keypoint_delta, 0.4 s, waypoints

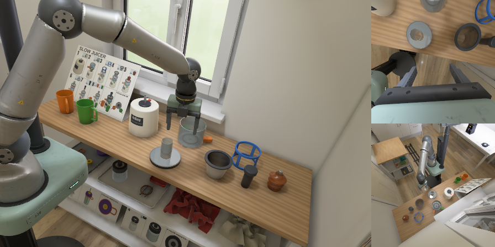R 59 508 746, 4 100 3, 99 -3 -16, 85. Camera 749, 8 54 84, 99 -14 0

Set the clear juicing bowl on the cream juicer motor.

R527533592499498492492502507
